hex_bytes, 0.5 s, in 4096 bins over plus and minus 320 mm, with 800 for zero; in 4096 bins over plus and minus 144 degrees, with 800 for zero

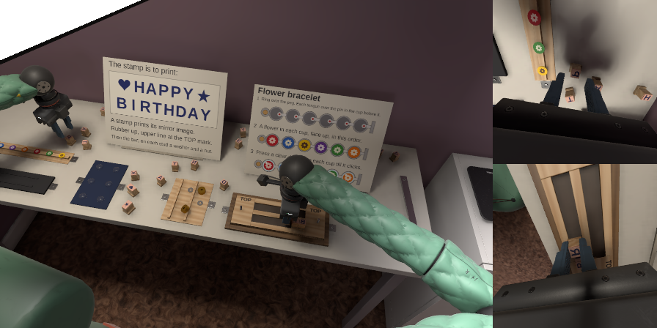R 142 864 508, 0 100 0, 17 1 99, 17. L -603 854 832, 0 100 0, 36 0 93, 36. Camera 1724, 2 78 63, 100 -3 0

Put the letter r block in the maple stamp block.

7FD80082F800803800FFF7FF8007FE800800800AC2
